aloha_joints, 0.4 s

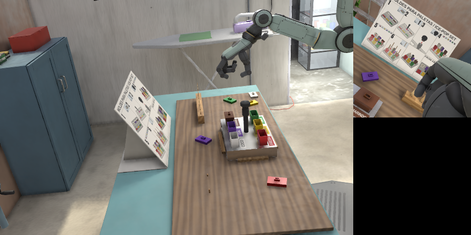R joints -16 -7 122 9 -77 -4, 481 176 218, -2 10 -99, 92 39 2, 29, tips 21 22 129, 22 89 130, 8 52 89, -13 49 80. Torso joints 827. Base. Camera 102 1487 724, 41 -80 -44, -91 -40 -12
[-0.283, -0.123, 2.127, 0.159, -1.352, -0.072, 0.25, 0.021, 0.022, 0.129, 0.022, 0.089, 0.130, 0.008, 0.052, 0.089, -0.013, 0.049, 0.080, 0.827, 0.000, 0.000, 0.000]

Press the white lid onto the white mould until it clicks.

[-0.227, -0.140, 2.123, 0.188, -1.345, -0.129, 0.26, 0.021, 0.023, 0.129, 0.022, 0.090, 0.130, 0.008, 0.052, 0.089, -0.013, 0.049, 0.079, 0.827, 0.000, 0.000, 0.000]
